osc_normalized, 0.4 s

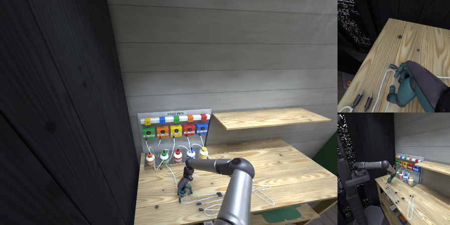R 439 -42 20, -47 -31 -82, 4 93 -37, 13, tips 17 27 106, 17 67 108, 6 43 74, -10 40 66, -21 39 59. Base. Camera 33 141 926, 87 -11 -47, -13 -99 0

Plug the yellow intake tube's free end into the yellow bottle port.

[0.007, 0.210, -0.029, 0.000, 0.000, 0.000, 0.72, 0.000, 0.000, 0.000, 0.000, 0.000, 0.000, 0.000, 0.000, 0.000, 0.000, 0.000, 0.000, 0.000, 0.000, 0.000, 0.000, 0.000, 0.000]
